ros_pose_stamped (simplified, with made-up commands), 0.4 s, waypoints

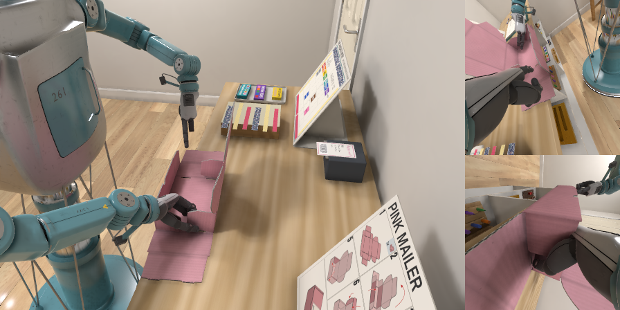R 453 -97 821, 77 7 -64, -7 100 2, 10, tips 15 32 123, 21 69 129, 4 45 124. L 338 284 859, -4 13 -99, -31 94 14, 0, tips 26 -84 87, 26 -143 97, 5 -40 64. Base. Camera 647 -760 1489, -12 82 -56, 99 15 1
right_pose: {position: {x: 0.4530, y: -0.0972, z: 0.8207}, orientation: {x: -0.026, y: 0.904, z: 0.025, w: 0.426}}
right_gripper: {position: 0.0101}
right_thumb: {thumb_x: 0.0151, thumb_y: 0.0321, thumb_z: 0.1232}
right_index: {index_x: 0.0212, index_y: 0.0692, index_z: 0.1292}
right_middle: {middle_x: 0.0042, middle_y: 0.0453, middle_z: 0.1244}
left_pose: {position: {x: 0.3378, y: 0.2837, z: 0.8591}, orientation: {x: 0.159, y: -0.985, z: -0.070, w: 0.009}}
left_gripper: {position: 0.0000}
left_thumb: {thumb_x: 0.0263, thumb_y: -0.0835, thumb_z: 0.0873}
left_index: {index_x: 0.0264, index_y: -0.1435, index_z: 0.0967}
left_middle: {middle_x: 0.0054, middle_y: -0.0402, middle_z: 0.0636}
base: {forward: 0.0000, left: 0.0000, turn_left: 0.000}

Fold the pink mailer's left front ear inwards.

right_pose: {position: {x: 0.4496, y: -0.1006, z: 0.8063}, orientation: {x: -0.030, y: 0.906, z: 0.015, w: 0.423}}
right_gripper: {position: 0.0000}
right_thumb: {thumb_x: 0.0168, thumb_y: 0.0395, thumb_z: 0.1213}
right_index: {index_x: 0.0267, index_y: 0.0766, index_z: 0.1292}
right_middle: {middle_x: 0.0049, middle_y: 0.0402, middle_z: 0.1223}
left_pose: {position: {x: 0.2984, y: 0.2629, z: 0.8278}, orientation: {x: 0.159, y: -0.985, z: -0.071, w: 0.010}}
left_thumb: {thumb_x: 0.0266, thumb_y: -0.0837, thumb_z: 0.0870}
left_index: {index_x: 0.0266, index_y: -0.1435, index_z: 0.0967}
left_middle: {middle_x: 0.0054, middle_y: -0.0403, middle_z: 0.0634}
